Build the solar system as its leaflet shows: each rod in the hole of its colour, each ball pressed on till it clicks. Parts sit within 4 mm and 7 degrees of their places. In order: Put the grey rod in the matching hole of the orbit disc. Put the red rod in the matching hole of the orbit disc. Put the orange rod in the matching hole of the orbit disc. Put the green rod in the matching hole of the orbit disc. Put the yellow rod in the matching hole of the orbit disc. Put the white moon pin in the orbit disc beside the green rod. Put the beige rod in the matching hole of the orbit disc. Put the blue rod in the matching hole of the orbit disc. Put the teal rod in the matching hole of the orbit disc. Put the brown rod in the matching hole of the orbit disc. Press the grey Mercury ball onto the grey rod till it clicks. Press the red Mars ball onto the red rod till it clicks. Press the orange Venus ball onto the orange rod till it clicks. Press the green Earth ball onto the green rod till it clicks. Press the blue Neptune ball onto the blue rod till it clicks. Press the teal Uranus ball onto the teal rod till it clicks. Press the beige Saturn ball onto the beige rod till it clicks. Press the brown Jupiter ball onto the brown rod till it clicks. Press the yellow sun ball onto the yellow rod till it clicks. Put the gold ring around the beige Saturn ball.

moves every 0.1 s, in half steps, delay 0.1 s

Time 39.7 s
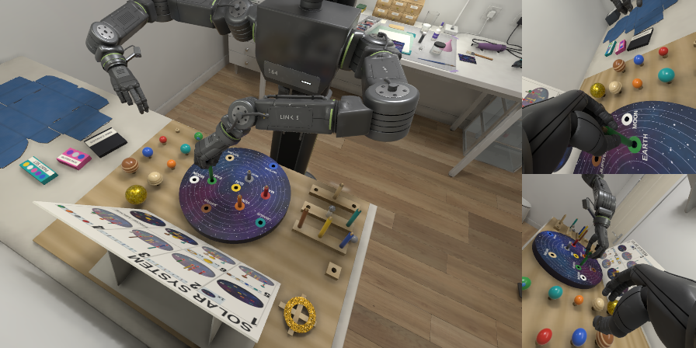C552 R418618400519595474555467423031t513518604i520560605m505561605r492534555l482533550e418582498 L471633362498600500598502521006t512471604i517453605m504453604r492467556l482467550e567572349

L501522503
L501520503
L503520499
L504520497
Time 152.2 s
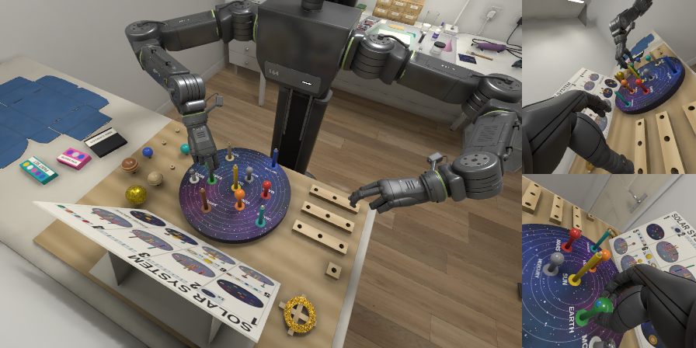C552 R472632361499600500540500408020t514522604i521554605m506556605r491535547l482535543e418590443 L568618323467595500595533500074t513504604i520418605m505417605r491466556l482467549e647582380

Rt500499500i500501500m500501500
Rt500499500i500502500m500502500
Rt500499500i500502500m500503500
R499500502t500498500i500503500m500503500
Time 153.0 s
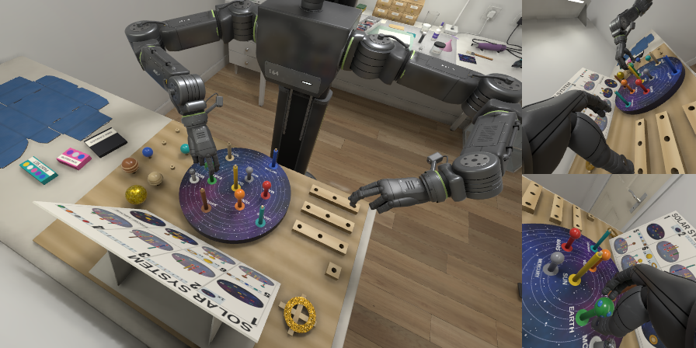C552 R472632361499600500540500408038t513514605i521563605m506565605r491535549l482534544e418590443 L568618323467595500595533500074t513504604i520418605m505417605r491466556l482467549e647582380

Rl500500501
Rr500501503l500500501
Rr500500502l500500501
Rl500500501
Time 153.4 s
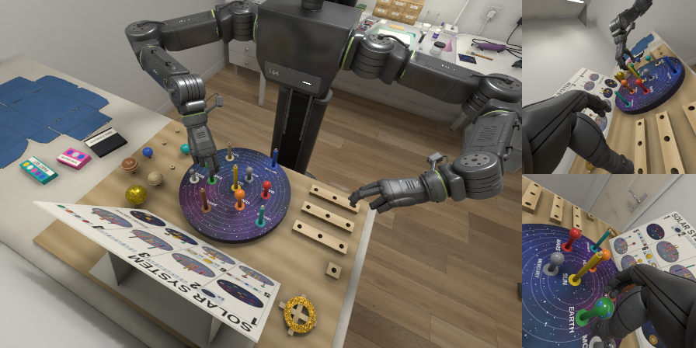C552 R472632361499600500540500408042t513512605i520566605m506566605r491534554l481534547e418590443 L568618323467595500595533500074t513504604i520418605m505417605r491466556l482467549e647582380

R499486502l500500501
R499462502l500500501
R495430506l501500501
R485406510500502500500l501499502e493452510
R459418522
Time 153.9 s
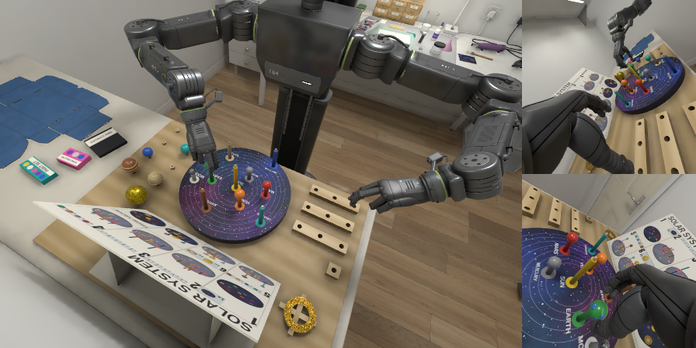C552 R471627361499600500540500408042t513512605i520566605m506566605r491534555l481534548e418588443 L568618323467595500595533500074t513504604i520418605m505417605r491466556l482467549e647582380

R426462538500506500500
R399510551501508498500
R387540556501508498500
R384550557501508498500
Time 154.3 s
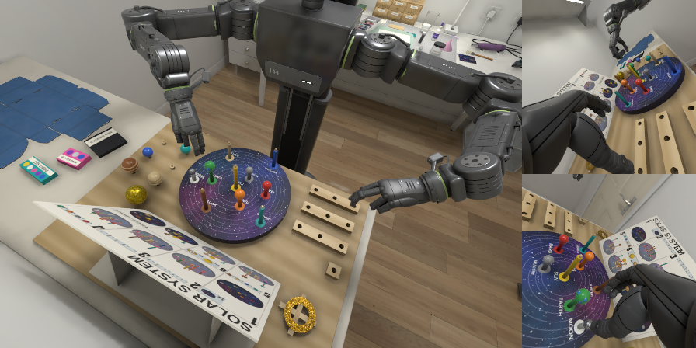C552 R461618366500600499537500407042t513512605i520566605m506566605r491534555l482533550e415583452 L568618323467594500594533499074t513504604i520418605m505417605r491466556l482467549e647581380

R386554558500508500500
R386554558502508501500
R387554556502508501500
R387554556502508501500
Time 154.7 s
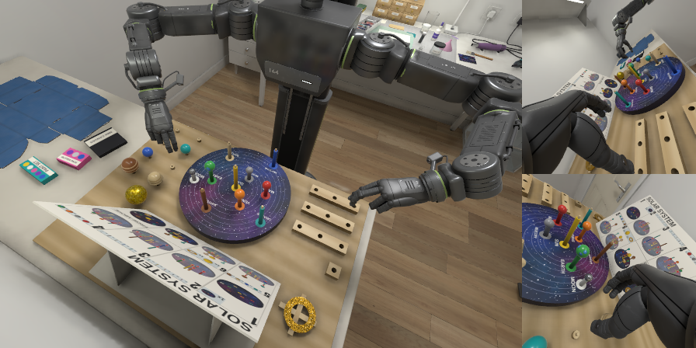C552 R441627376500600500533499406042t513512605i520566605m506566605r491534555l482533550e413586469 L568618323467595500595533499074t513504604i520418605m505417605r491466556l482467549e647581380

R387554556500508500500
R402554550500508500500
R429554537
R459544522
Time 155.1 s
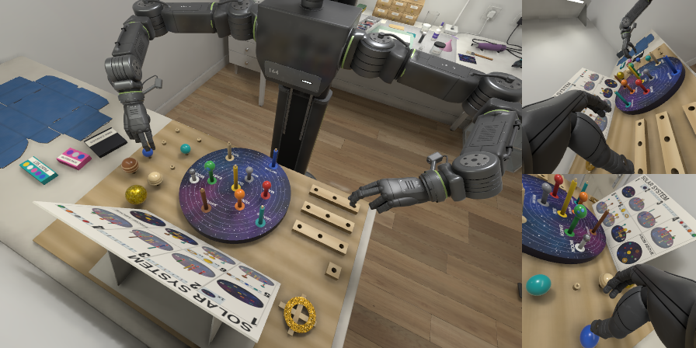C552 R421637385501600500528500404042t513512605i520566605m506566605r491534555l482533550e414587481 L568618323467595500595533499074t513504604i520418605m505417605r491466556l482467549e647581380

R482526509
hold
hold
hold
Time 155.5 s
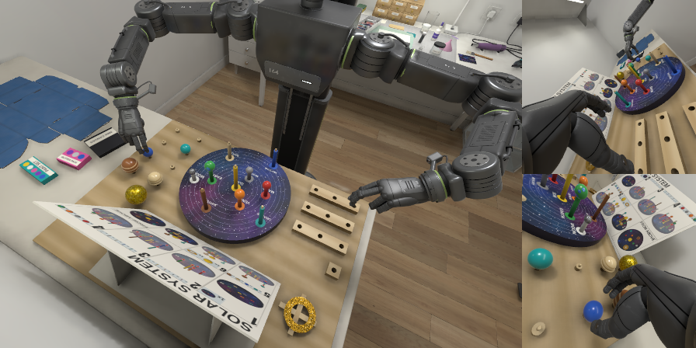C552 R416643387501600500527500404042t513512605i520566605m506566605r491534555l482533550e414588482 L568618323467595500595533500074t513504604i520418605m505417605r491466556l482467549e647581380

hold
hold
R502498501
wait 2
R504514500e498494495
R504528500e499500493
R504536500
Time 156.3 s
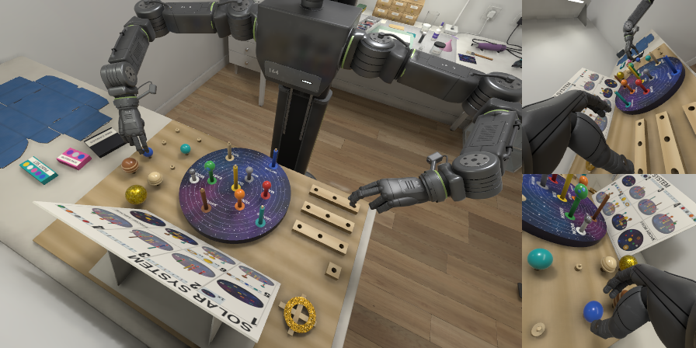C552 R416643387501600500527500404042t513512605i520566605m506566605r491534555l482533550e414588482 L568618323467595500595533499074t513504604i520418605m505417605r491466556l482467549e647581380

R504534502
R501522503
hold
hold
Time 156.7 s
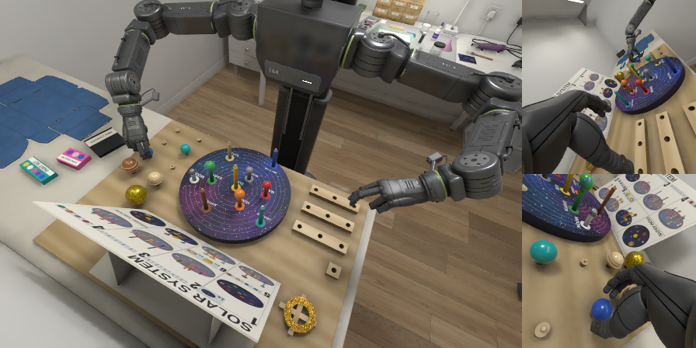C552 R417649387501600500527500404042t513512605i520566605m506566605r491534555l482533550e414589481 L568618323467595500595533499074t513504604i520418605m505417605r491466556l482467549e647581380

hold
Rt501508500i498496500m498495500
Rt501510500m498496501
Rm498496500
Ri499496500m499495500
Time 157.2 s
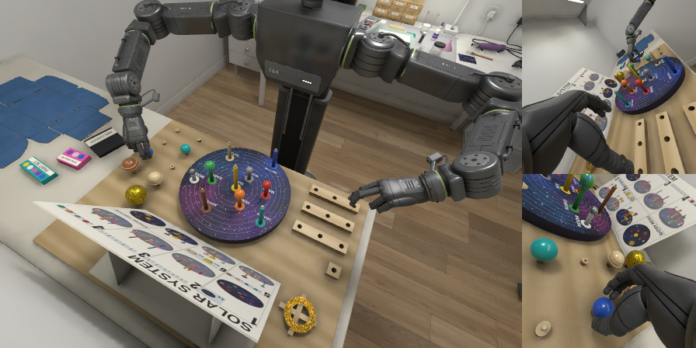C552 R417650387501600500527500404033t513518605i518563605m504563606r491534555l482533550e414589481 L568618323467595500595533500074t513504604i520418605m505417605r491466556l482467549e647581380

Rt500504499i500496500m499495499
Rt500504499i500496500m500496499
Ri500496500m500495499
Rt500505499
